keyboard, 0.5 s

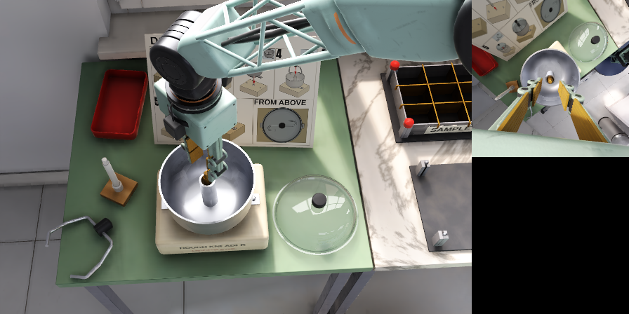R -82 925 497, 0 100 0, 69 0 -72, 48. Base. Camera 1206, -2 88 48, 100 2 0

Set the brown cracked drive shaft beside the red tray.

> a1 f30 w1 x12
